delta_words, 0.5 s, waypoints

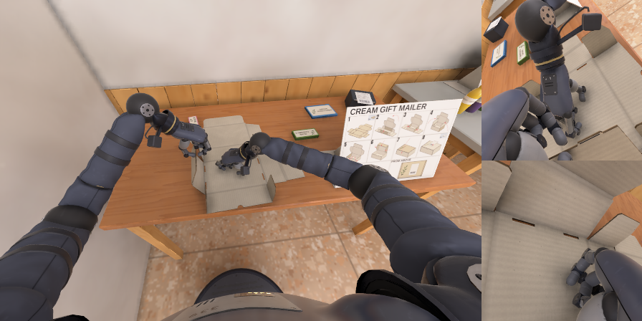R -40 591 418, 0 100 1, -94 0 33, 30, tips 14 16 107, 16 79 107, 6 43 75, -10 40 66, -21 39 59. L -143 448 388, -2 100 0, -96 -2 -28, 4, tips 16 -28 109, 19 -50 108, 7 -45 63, -10 -43 56, -22 -42 51. Base. Head -7 51. Camera 1370, 0 77 63, 100 0 0

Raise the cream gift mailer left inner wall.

R right 3 down 17 near 1 tipnear 1 open 3t501498502i500501502m500500500l500500500 L left 7 up 38 away 1 tipaway 0 open 15t501505498i498480500m500501510r500503510l502504506 B500500500
